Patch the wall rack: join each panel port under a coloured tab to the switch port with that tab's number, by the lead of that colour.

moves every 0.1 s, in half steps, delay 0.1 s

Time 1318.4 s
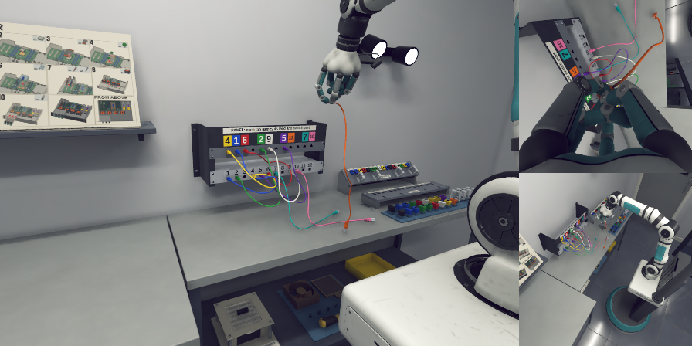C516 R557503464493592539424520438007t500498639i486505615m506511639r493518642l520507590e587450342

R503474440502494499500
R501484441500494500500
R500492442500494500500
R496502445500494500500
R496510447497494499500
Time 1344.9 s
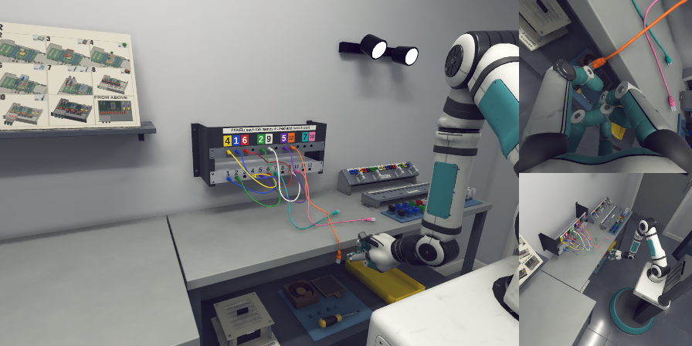C516 R578620437454550574586503551022t500481633i485505615m511516633r489515633l520507589e606485387

R467516501523494513500i496501492
R471514503522496511500
R478512510
R486508515
R491504516
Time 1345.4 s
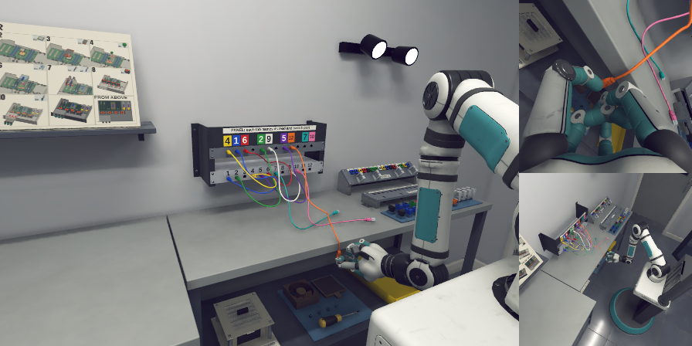C516 R570623439448534579584502555022t500481633i485505614m511516633r489515633l521507589e604501396

R492504513
R493504512
R494504509
R494502509
R494502506
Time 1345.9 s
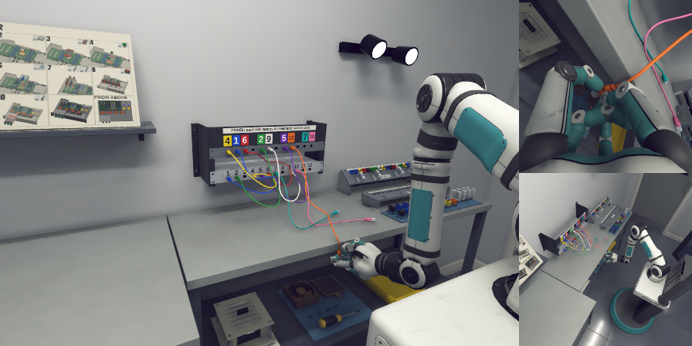C516 R568625442448534578584502555022t500481633i485505614m511515632r489515633l521507589e601502397

R496500505
hold
hold
R496498505499502498500
R496498505499508496500
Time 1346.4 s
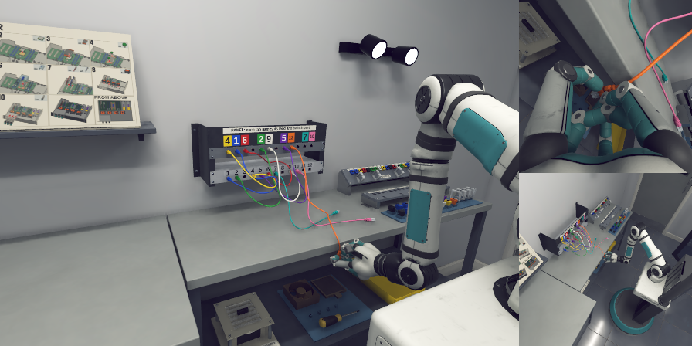C516 R568625443449533579584502554021t500481633i485505614m510514631r489515633l521507589e600503397

R494498506498510494500
R494498506498510494500
R494498506498508494500
R494498506498508494500
R496498505499506496500
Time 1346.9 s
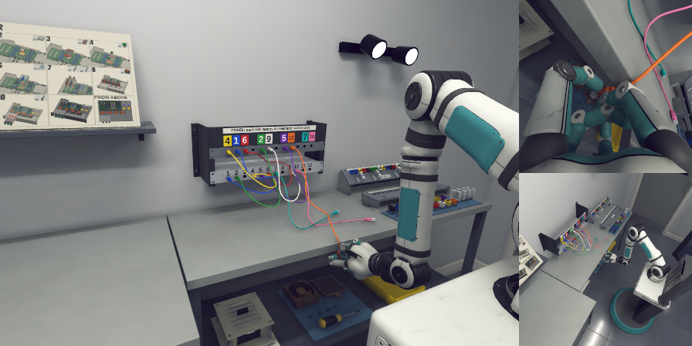C516 R567625443458536583589498545021t500481633i485505614m509515631r489515633l521507589e594501397

hold
hold
Rt500507505m496492501r505493501
Rt500511507
Rt500512505m496492501r505493501
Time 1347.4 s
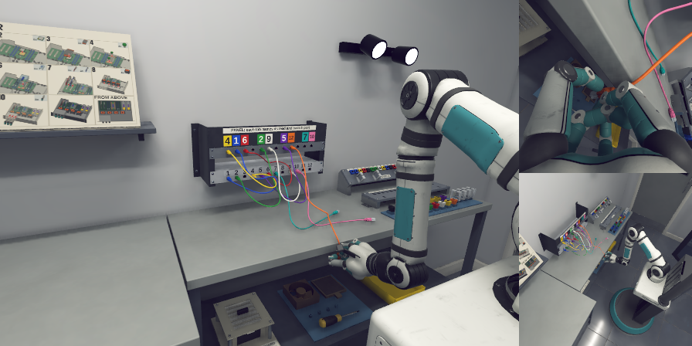C516 R567625444461537584590497543014t500484636i485505614m507512632r491513634l521507589e592501396

Rt500515500m497492500r506492499
Rt500517497m498491500
Rt500521492m500489500r506490496
Rt500522487m501487498r506489493
Rm501486496r506488492
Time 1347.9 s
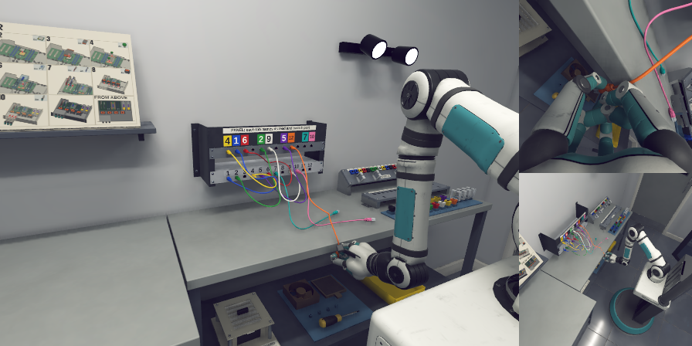C516 R567625443461537584590497543008t500490646i485505614m504510637r493513640l521507589e592501396

Rm502487496r506486490
Rm501490496r505489492
hold
hold
R496494508499498498500
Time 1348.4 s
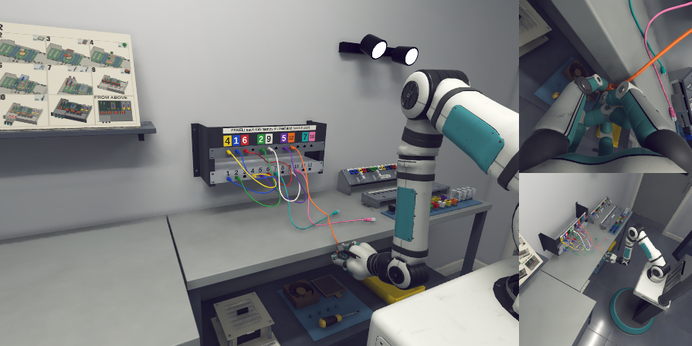C516 R568625443461537584590497543005t500492645i485505614m505509639r493512640l521507589e592501396

R494492509
R496490508496498498500m501493497
R498488504495498496500
R498482501493498493500
R502480499489498491500t500517488r507488491
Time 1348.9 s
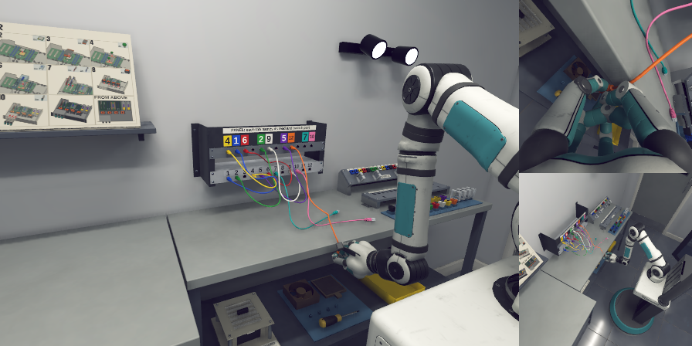C516 R567625443461541583590497544006t500493645i485505614m504511639r492513640l521507589e592498395

R504478495486498490500
R506476491487498492500
R506478491492500496500
R507480493499500498500
hold
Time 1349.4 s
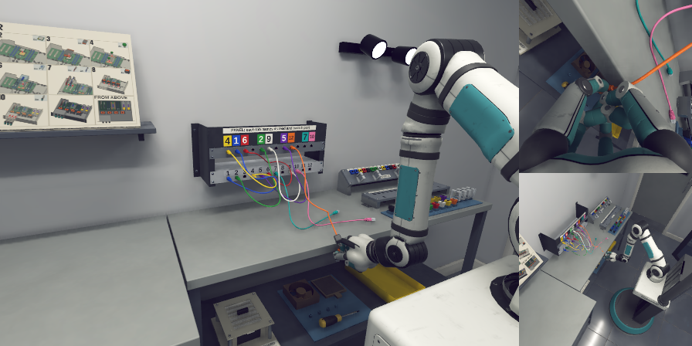C516 R568621441464552577589496545005t500495644i485505614m505511640r492513640l521507589e591488389

hold
Rm499493496
R500500500
hold
R502494499498500497500m500494497r506488492
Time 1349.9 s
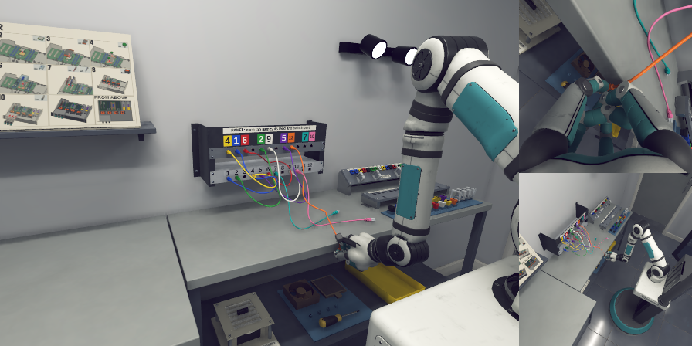C516 R568621441464552577589495545005t500495644i485505614m506510640r493513640l521507589e591487389

R505488497494500492500
R508478497492500484500
R512472497486498476500
R513464498481498472500
R516458499477500470500
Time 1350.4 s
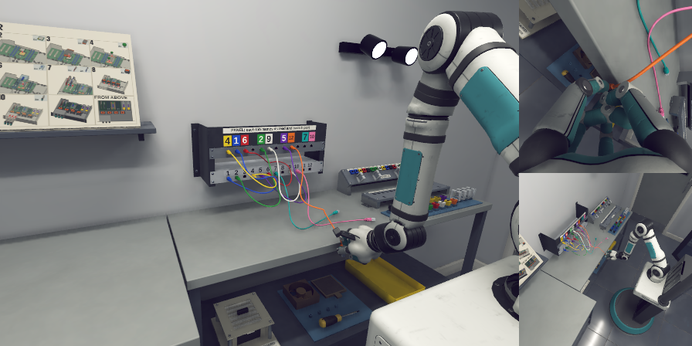C516 R570617441471563572587487547005t500496644i485505614m506510640r493513640l521507589e590479382

R517456500473498470500
R515456504470498470500
R516456513467498472500m499495497
R512456518462494475500
R515454522457494476500
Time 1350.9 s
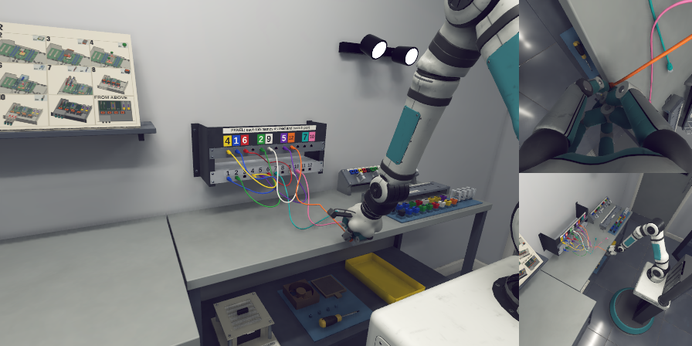C516 R575606442490585552581477554004t500496644i485505614m508509640r494513639l521507589e588463365

R515456526457494479500r504489493
R511466531458492485500m499496498
R505476535458490492500
R505480535459490496500
R504488538462486494500
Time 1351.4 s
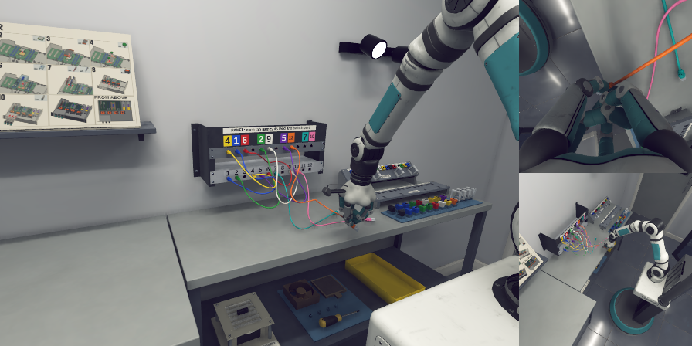C516 R577598449500599516574489567004t500496644i485505614m509509640r494512639l521507589e588464365

R503508544468482488500
R499528549472478480500
R500538550475478478500
R502538542482482481500
R502536521490490490500
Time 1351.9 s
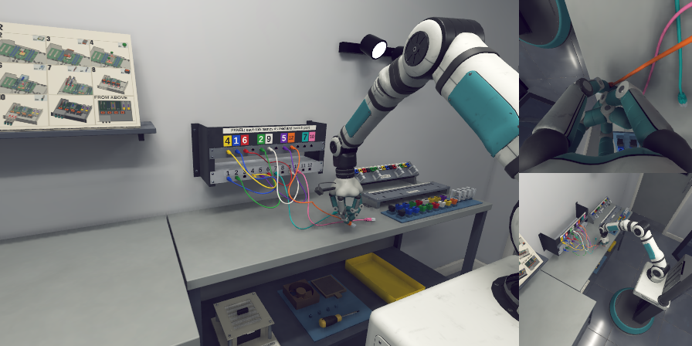C516 R577603461514598490560500580004t500496644i485505614m509509640r494513639l521507589e584481383

R501528504
R502520499
R502514499
R502510499
R501508497m498495497
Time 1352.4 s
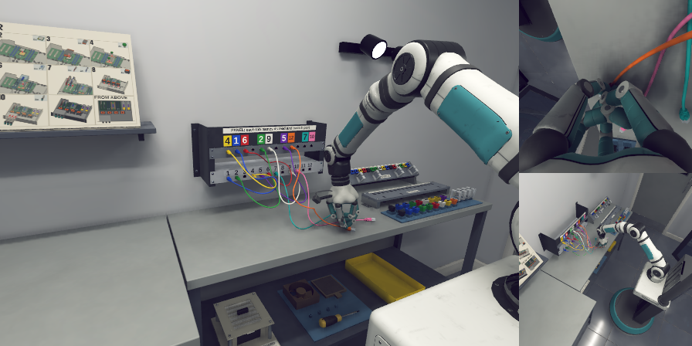C516 R577609463517598488558500582000t500499642i485505614m510509641r495509637l521507589e582489389

R501506497t500512491m499495497
R502506499
R502504499m500494497
hold
hold
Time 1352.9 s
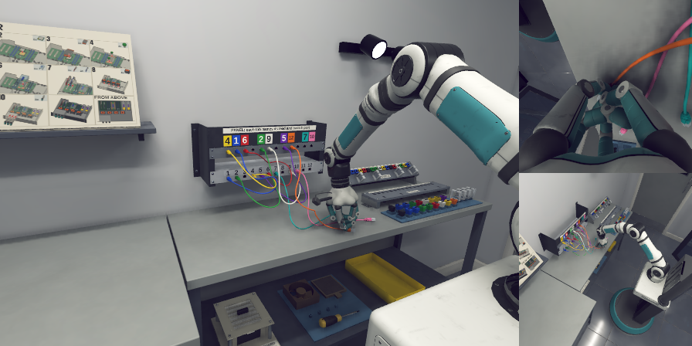C516 R577611463517598488558500582000t500499642i485505614m511509641r496509637l521507589e582490389

R502498499m500495497
Rm500494497
hold
Rm500495497
hold
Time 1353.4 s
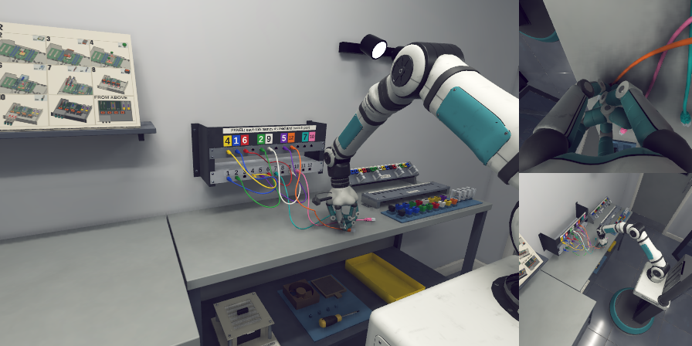C516 R577611463517598488558500582000t500500642i485505614m512508641r496509637l521507589e582490389

Rm500495497
hold
R501502497m500495497
R502504496
Rm500494497
hold
